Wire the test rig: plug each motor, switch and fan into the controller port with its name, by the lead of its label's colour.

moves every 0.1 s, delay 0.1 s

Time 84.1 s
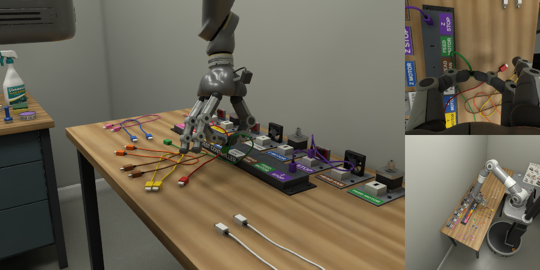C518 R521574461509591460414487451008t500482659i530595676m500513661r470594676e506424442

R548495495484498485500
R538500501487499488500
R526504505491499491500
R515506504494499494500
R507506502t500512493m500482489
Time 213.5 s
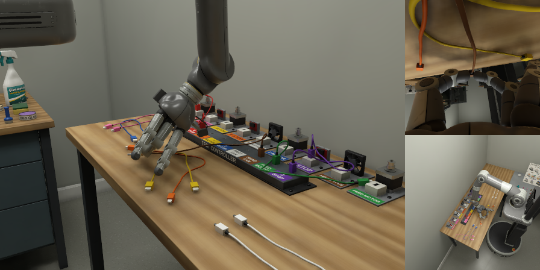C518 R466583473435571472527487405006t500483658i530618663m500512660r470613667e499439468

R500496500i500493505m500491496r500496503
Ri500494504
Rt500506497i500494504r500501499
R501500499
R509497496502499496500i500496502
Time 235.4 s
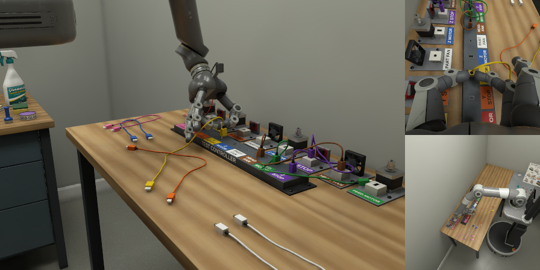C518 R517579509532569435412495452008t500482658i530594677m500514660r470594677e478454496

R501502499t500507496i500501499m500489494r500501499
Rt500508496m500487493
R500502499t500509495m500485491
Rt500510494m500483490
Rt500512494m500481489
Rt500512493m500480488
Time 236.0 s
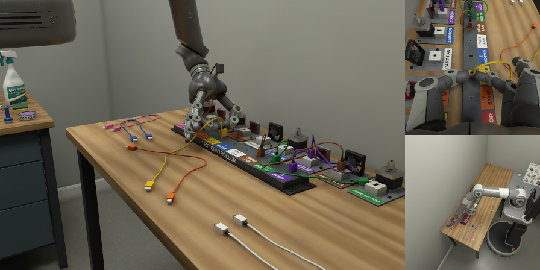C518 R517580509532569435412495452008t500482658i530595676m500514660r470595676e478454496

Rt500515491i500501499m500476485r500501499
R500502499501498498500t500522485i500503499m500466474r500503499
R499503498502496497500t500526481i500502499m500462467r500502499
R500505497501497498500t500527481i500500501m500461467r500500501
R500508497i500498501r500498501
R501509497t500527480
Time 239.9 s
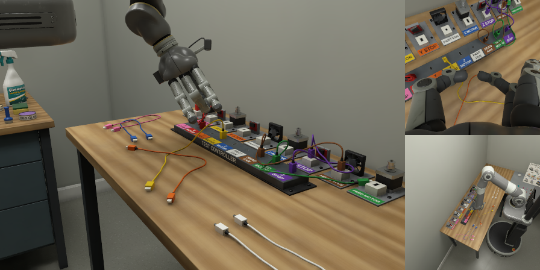C518 R506562484551586491512483402019t500478658i530616664m500520661r470624657e475404468

R488499451494471517500
R487502450492472518500i500505496
R487504450490473519500i500505496
R487506451487474519500i500505496
R487508452485475518500i500504496
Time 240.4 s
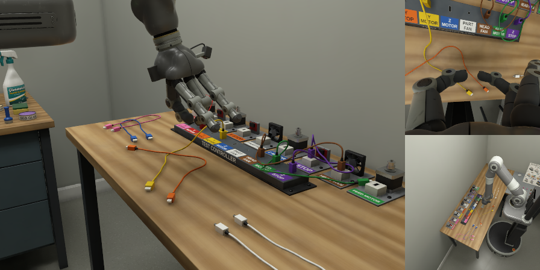C518 R499562460525597498561483423019t500478658i530621661m500520661r470624657e479397453

R488509457485477516500
R489510462484480514500i500503497
R490511464483482512500i500505496
R491513468481482510500
R492515472482483509500i500502498
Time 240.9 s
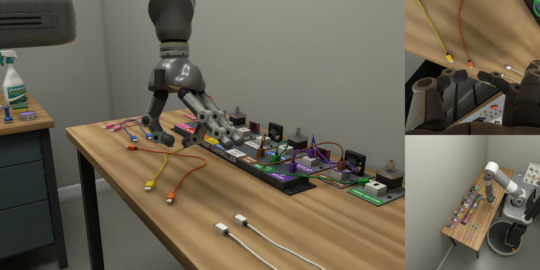C518 R491567435501597476591489460019t500478658i530622659m500520661r470624657e474404470

R494514480485486506500
R497512487489490503500
R499509493493493501500
R500506498496496500500
R500503500
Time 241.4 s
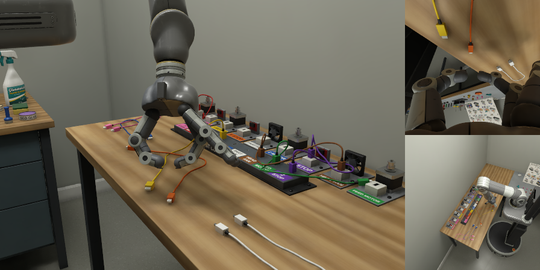C518 R488573424500589454598492484019t500478658i530625657m500520661r470624657e466423492

hold
hold
hold
hold
R500508505494500500500
R501515510488501500500
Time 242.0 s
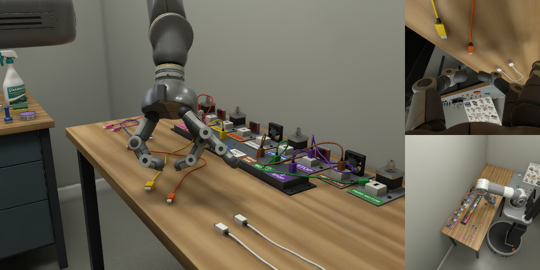C518 R488574424500588452599492486019t500478658i530625657m500520661r470624657e464424494

R502519514485501499500
R502521513486501499500
R501522508489500500500
R501522505493500500500
R500519503
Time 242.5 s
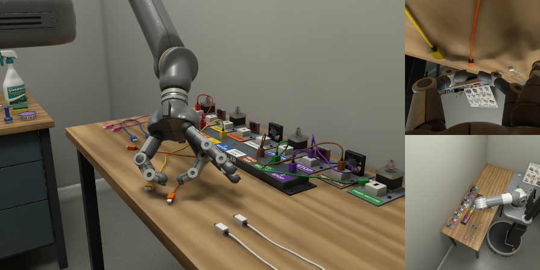C518 R489585430500574433598488487019t500478658i530625657m500520661r470624657e444452511

R500514501
R500509500
R500505499500500500500
hold
R501502501t500499500
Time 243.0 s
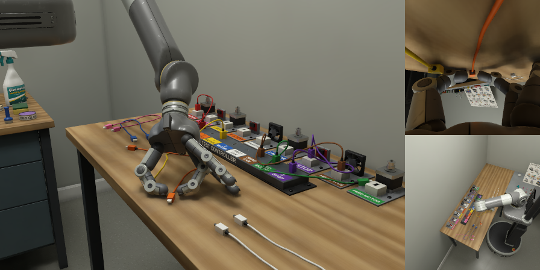C518 R489590430500573431598488487019t500478657i530625657m500520661r470624657e443460512

Rt500503500m500495499
Rt500504500m500494499
Rt500504501
Rt500503501m500495500
R501501500t500503501m500496501
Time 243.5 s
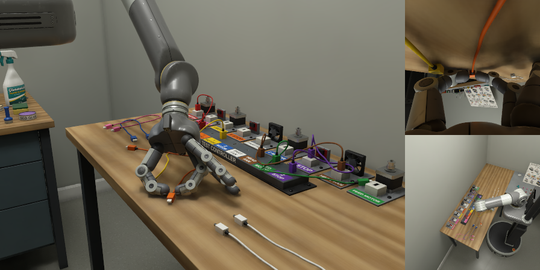C518 R489591430500573431598488487010t500482657i530625657m500515660r470624657e443460512

Rm500495500
Rt500499500m500499499
Rt500503498i500497503m500493496r500497503
Rt500507496i500493506m500487492r500493506
Rt500510494i500493506m500483489r500493506
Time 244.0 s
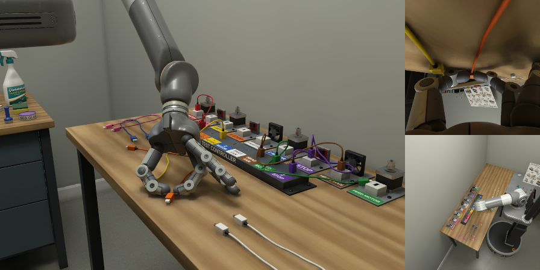C518 R489591430500573431598488487006t500483657i530624658m500512660r470623658e443460512

Ri500492506r500492506
R500498500t500512493i500492506m500482489r500492506
R500493500i500492506r500492506
R500486499i500492506r500492505
R500481499t500511494i500492505m500484491r500492505
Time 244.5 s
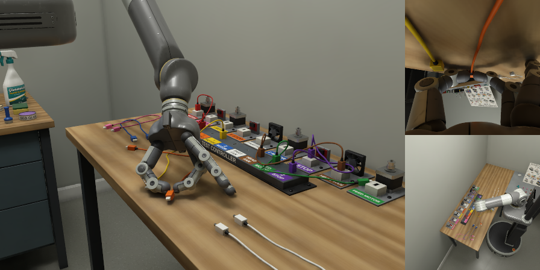C518 R489588430500573431598487487005t500483658i530614665m500511660r470611668e443458512

R500479500t500508496i500492505m500490495r500493504
R500480500t500506497i500492505m500492496r500493504
R500488500i500492505
Ri500492505r500496502
Ri500494503r500497501
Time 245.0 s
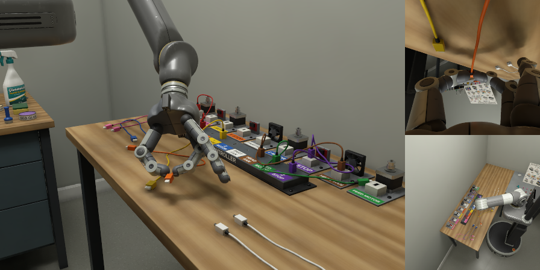C518 R489580430500573431598487487005t500483658i530601674m500512660r470600674e441450511

hold
R500499501r500497501
R500495504505504498500i500498500r500496501
R500491509510509496500
R500488516516513494500i500498501
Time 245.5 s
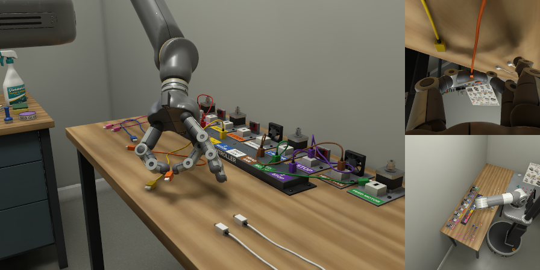C518 R489578432499576435597486482005t500483658i530596676m500512660r470595676e442447511

R500485525521516490500
R500483532523519486500t500506496m500491495
R500484535522520484500
R501486535520519484500
R501488535518518484500t500508495m500489494r500501500
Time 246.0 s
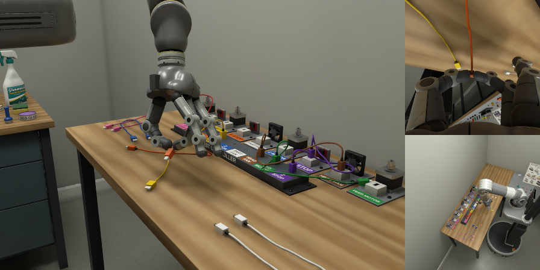C518 R489571448503595469581479445005t500483658i530595676m500512660r470594676e454417494

R502489536516519482500t500509495m500487493
R504489540514522480500t500508495m500489494e519477463
R505490544513524479500t500509495m500487493e506490485
R505492547511524479500t500508495i500499500m500489494r500499501e492500506
R508494548509525479500t500509495m500487493
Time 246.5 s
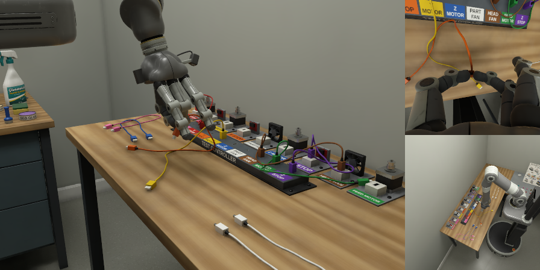C518 R491565470531594489543476413005t500483658i530595677m500512660r470595676e463401476

R509497546507527479500t500510494m500485492r500499500
R511499545505528480500t500511493i500501500m500484490
R512501545503529482500t500512492m500482489
R514504543501530484500
R516507541501531486500t500513492m500481489e505538525
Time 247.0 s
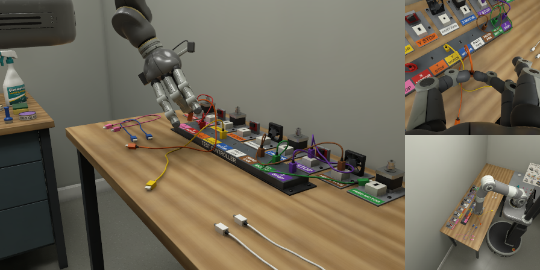C518 R497564495554580474483480403005t500483658i530595676m500512660r470594676e452410490

R518509537501531488500t500512493i500499500m500483490
R519510533501530489500t500513492m500481489
R519511529502528491500
R518512526502526492500
R517512520502523493500
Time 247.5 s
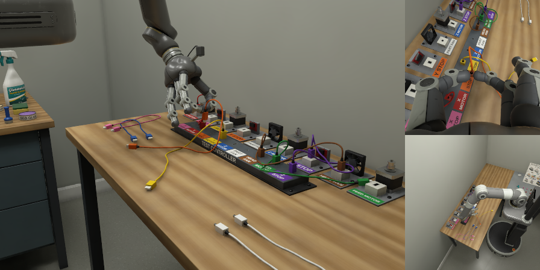C518 R505569513546570445430490429005t500483658i530594677m500512661r470594676e457433502

R514511514501518494500
R510508508501512495500
R505505504500507497500t500512492m500482489
R502502501500503499500t500511493m500484491
Rt500508495i500499500m500490494r500499501
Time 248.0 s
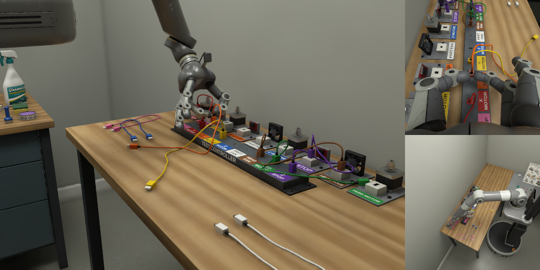C518 R510573519535567435413497450005t500483658i530594677m500512661r470594676e460451505

R500500500500500500500t500507496m500491495
Ri500501500
Rr500501500
hold
hold
R499505502499502501500
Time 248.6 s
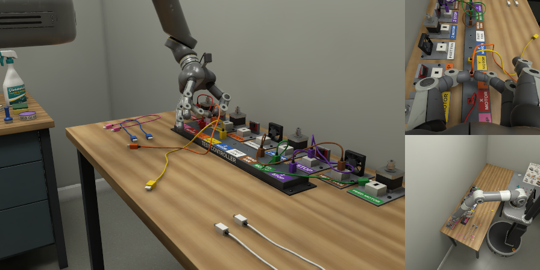C518 R510574519535567435413497450005t500483658i530595677m500512661r470595677e460451505

R499510505498503502500
R499511505498502502500
R500508502499501501500
R500506500
R500504500
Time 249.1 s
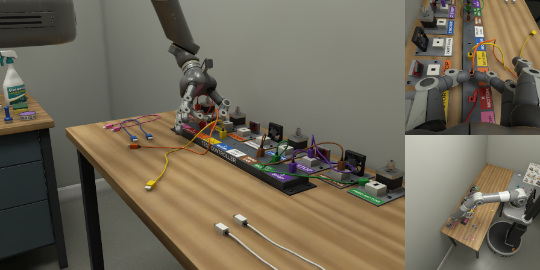C518 R510578520531566432412494454005t500483658i530595677m500512661r470595677e461459506

hold
R500501500
R500501500
R501501500
R501501500
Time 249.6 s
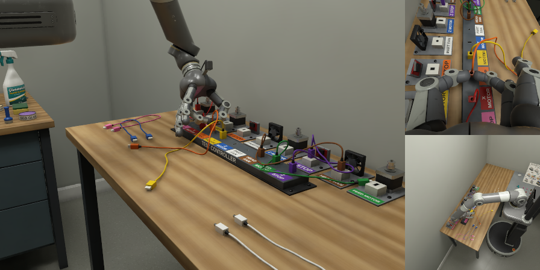C518 R510579520531567432412494453005t500483658i530595677m500512661r470595677e461460506

R500501499
R500501499
R500502500
hold
R500502499t500508495m500489494
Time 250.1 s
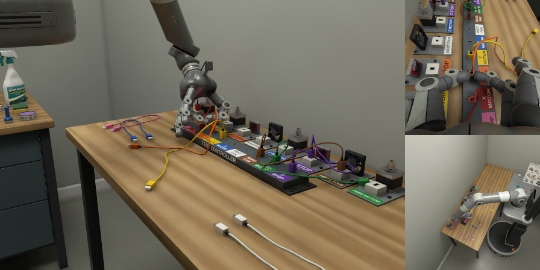C518 R510580520531567432412494454005t500483658i530595677m500512661r470595677e461461506

Rt500509495m500487493
Rt500510494m500485491
Rt500511493m500483490
Rt500512493m500481489
Rt500515490i500502499m500476484r500501499
R501505498t500523484i500503498m500466473r500503498
R501508497501499500500t500526480i500502499m500461466r500502499
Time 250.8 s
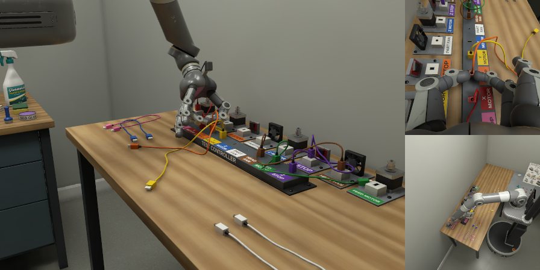C518 R510580520531567432412494453005t500484658i530595676m500512661r470595676e461461506

R500508497t500527480i500499500r500501500
R500507497r500499501
Rr500498501
R500506497499500500500
hold
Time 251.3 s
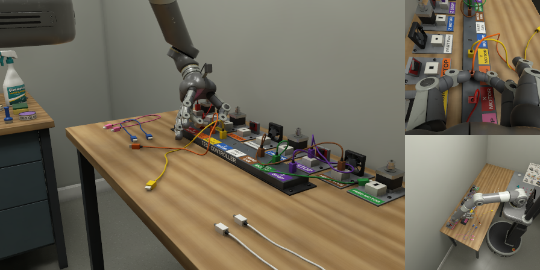C518 R510581520532567433412495453005t500484658i530595676m500512661r470596676e461461506

hold
R501508497
R501510497
hold
R501511496
R501508497
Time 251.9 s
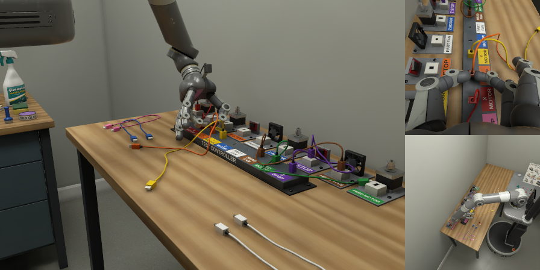C518 R510581520532567433412496453005t500484658i530595676m500513661r470595676e461462506

R500505498
hold
R500504498
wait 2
R500502499t500514491m500476485
R500500500t500499500m500499500
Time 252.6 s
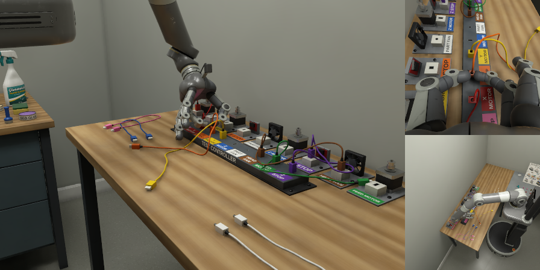C518 R510581520532567433412495453005t500484658i530595676m500512661r470595676e461461506

R500499501t500498500m500501500
R500498501t500497500m500503500
R499496504t500496500m500504500
R497493507t500494500i500510495m500508500r500510495
R494488512i500517491r500517491
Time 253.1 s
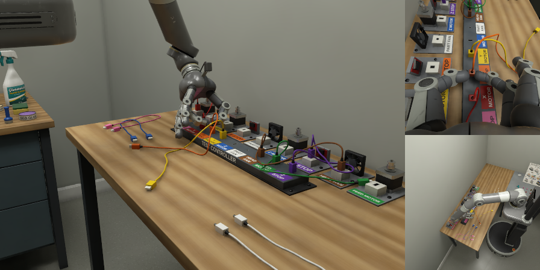C518 R509580522532567433412495453011t500481658i530595676m500515661r470595676e460461507

R492484515501499500500t500498500i500517490m500504499r500519489
R487485511505494499500i500516490r500515490
R483487505509489498500i500513491r500510492
R479487502512486498500i500510492r500507494
R476488499513484500500r500507494
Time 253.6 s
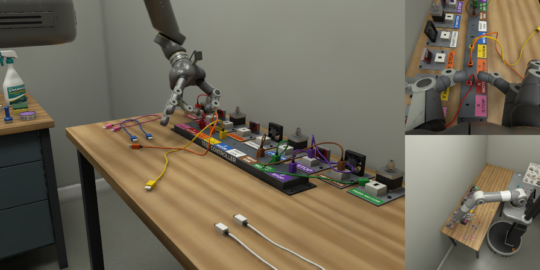C518 R503572527541572444418501443019t500478658i530621661m500520660r470619662e456449507

R474490497514483501500i500503497
R472491495514483502500i500504496
R469492493515481506500e489453480
R466493490516478509500e491454476
R465494487515478513500i500505496e493459475
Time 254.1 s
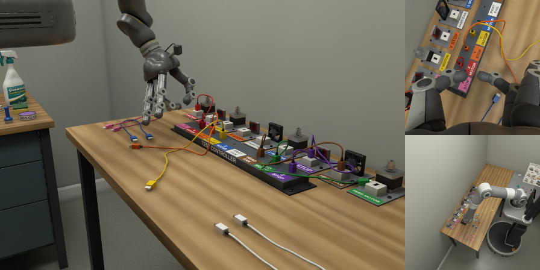C518 R488568526549585482442517420019t500478658i530621660m500520660r470625657e448421499

R466496485512480517500e499466475
R468498484509482520500i500503497e502473478
R469501481507482524500e516481477
R470503479504483527500e530489476
R476505480501487526500e521498488
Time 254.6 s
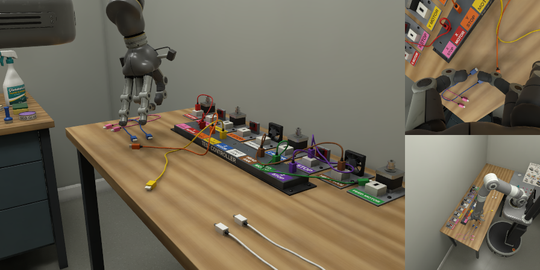C518 R468566517516598512468517407019t500478658i530625657m500520660r470625657e448403487

R483506486500491523500e509505501
R480509482497492524500e509513507
R483510483496493525500e517520509
R489511484495495524500e523526511
R493512488495497520500
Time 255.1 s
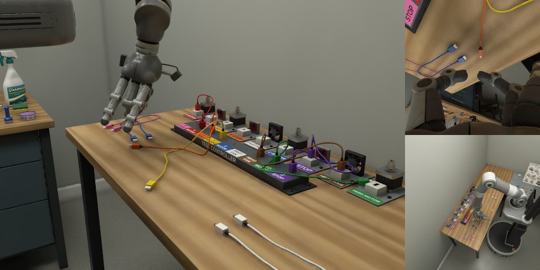C518 R456570508471595507479501402019t500478658i530625656m500520660r470625657e456407485

R496511493496498515500
R498509496498499509500
R500506498500500505500
hold
hold
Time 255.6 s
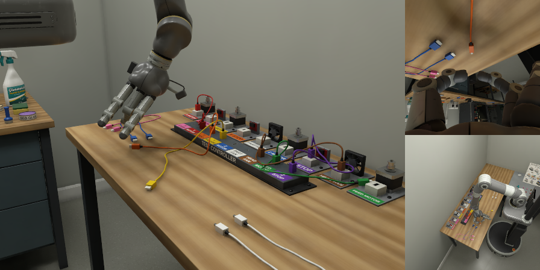C518 R454574504453588502482492402019t500478658i530625656m500520660r470625657e465417489

hold
hold
hold
R506507500499498507500
R510515500498497515500
R514520498498497518500
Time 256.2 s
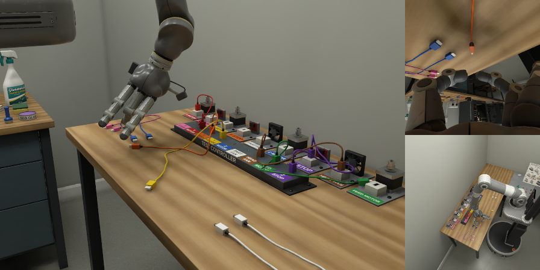C518 R455575504449586501484491402019t500478658i530625656m500520660r470625657e468420489

R513521498498497518500
R508521497499498514500
R505521498499499509500
R503518499
R501514500
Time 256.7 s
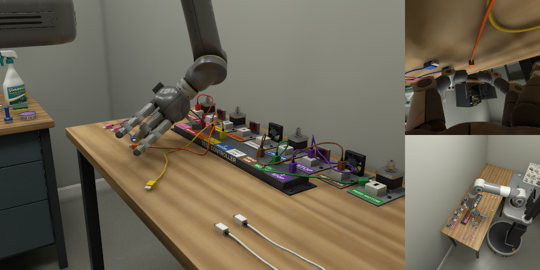C518 R460586504428569494492483402019t500478658i530625656m500520660r470625657e483445490

R500509500501500500500
R500505500
R500502500
hold
hold
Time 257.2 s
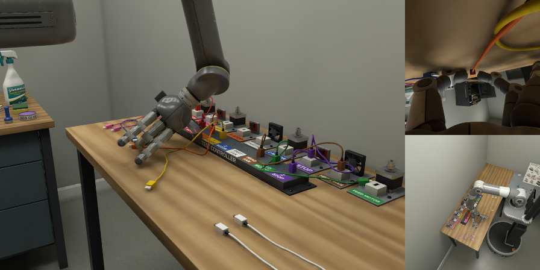C518 R460590504427568495492484402019t500478658i530625656m500520660r470625657e484450490

Rt500504500m500496500
Rm500495500
Rt500504500m500495500
Rt500504500m500495500
Rm500495500
Rt500503500m500495500
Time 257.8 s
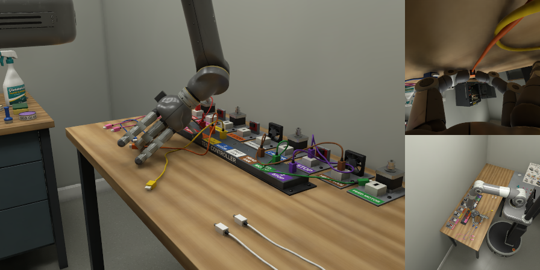C518 R460590504427568495492484402009t500482658i530625656m500515660r470625657e484449490

R500501500t500499500m500499500
Rt500503498i500497503m500493496r500498501
Rt500507496i500493506m500487492r500495504
Rt500510494i500493506m500483489r500493506
R500500500i500492506r500492506
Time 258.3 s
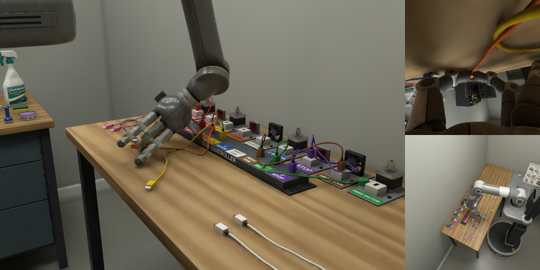C518 R460590504427568495492484402005t500484657i530622659m500512660r470622659e484450490

R500496500t500512494i500492506m500481489r500492506
R500492500i500492506r500492506
R500486500t500511494i500492505m500484490r500492505
R500481500t500508495i500492505m500489494r500492505
R500479500t500506496i500492505m500492496r500492505
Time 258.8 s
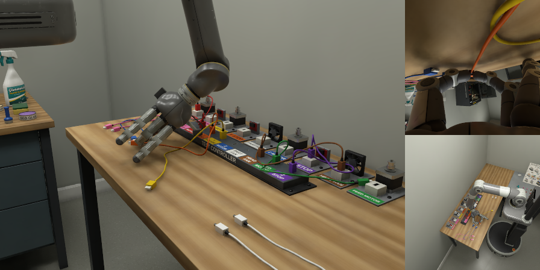C518 R460586504427568495492484402004t500484659i530609669m500511660r470608669e483444489

R500480499i500492505r500492505
R500488500i500492504r500492504
R500496500r500495502
hold
Ri500496501r500496501
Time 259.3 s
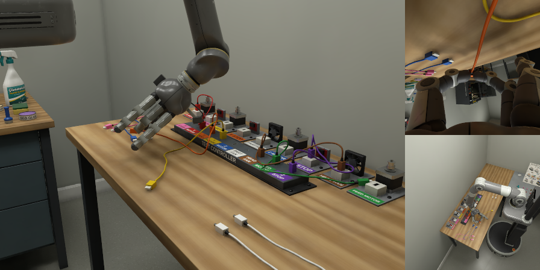C518 R460579504427568495492484402004t500484658i530598675m500511661r470598675e482439488

hold
R500498500500500499500
R500490498502502494500
R499480496505504488500
R500472495508507482500e471443492
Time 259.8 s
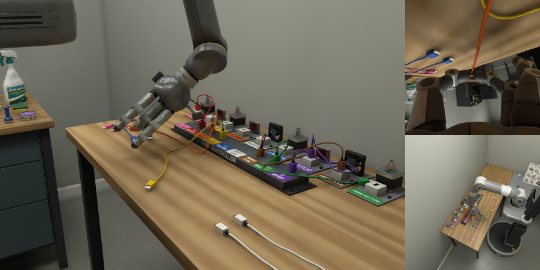C518 R460576503431573498489487401004t500484658i530594676m500511661r470594676e481435488

R503469494510510478500e459439492
R509469496509511474500t500507496m500491495r500501500e448440492
R516469498507511470500t500506496m500492496e446443485
R523472501504509469500t500508495m500489494e452452481
R531477505500506469500t500509494m500487492e460465484
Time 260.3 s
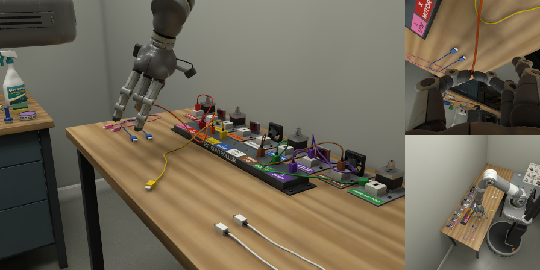C518 R466560502474594521471513405004t500484658i530594676m500511661r470595676e459404481

R536483509497503472500t500510493m500485491e467480493
R536490512496499476500t500511493m500484490e472494505
R538497515495495479500t500512492m500482489
R542502517493491479500
R546504520492488479500
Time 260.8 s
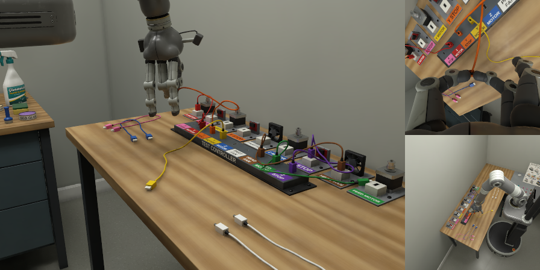C518 R487554507518597517481521404004t500484658i530594676m500511661r470595676e442395480

R545506522493486481500
R543509522493485482500
R542511520494485483500
R539513520495484485500
R536514519495484486500
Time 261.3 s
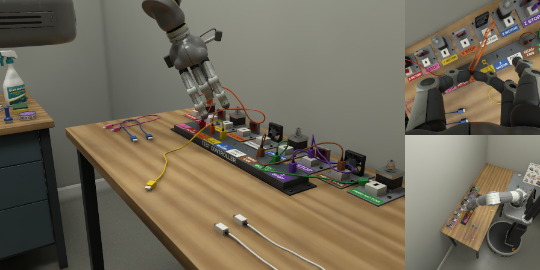C518 R511559516545588514512509401004t500484658i530594676m500511661r470595676e421416501

R534516518495484486500
R532518517496483487500
R530520516497483487500
R527520514498485489500
R522521512499488491500
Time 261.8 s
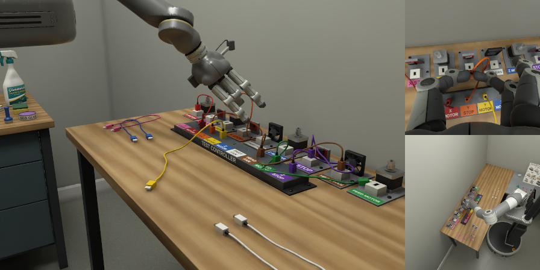C518 R529567525559577522540495409004t500484658i530594676m500511661r470595676e407453513

R515519509500492493500e487564497
R508514506501495496500e487551495
R502509504501497498500e493529496
Rt500511493m500484491r500499500e497512498
Rt500508495i500499501m500490495r500498501
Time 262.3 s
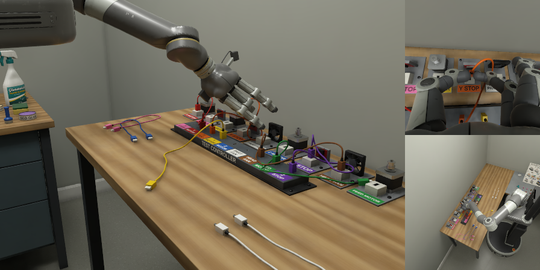C518 R535573529563572529549492413004t500484658i530594676m500511661r470595676e403479513

Rt500506496m500492496
Ri500500501
Rr500501500
hold
hold
R498506498501501500500
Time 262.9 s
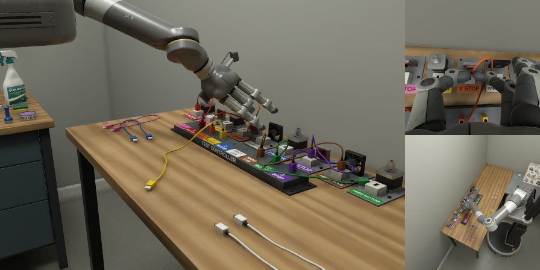C518 R535573529563572529549492413004t500484658i530594677m500512661r470595677e403480512

R496511497502502501500
R496512497
R498509498
R500507499i500500499m500490494
R500504500
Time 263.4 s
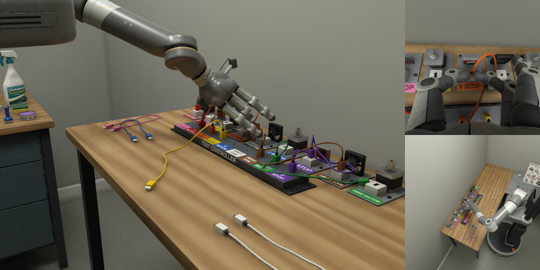C518 R533578528563572529548494412004t500484658i530594677m500511661r470595677e402483512

R500502500
R500501499
R499501500
hold
R500502500
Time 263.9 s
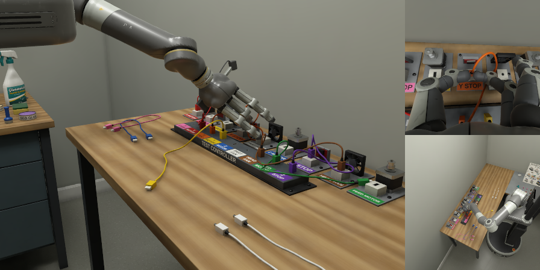C518 R533579528563572529548494412004t500484658i530594676m500511661r470595677e402484511

R502502500
R501502500t500507496m500489494
R499502499t500508496m500487493
R500502500t500510495m500485491
R502502501t500511494m500484490
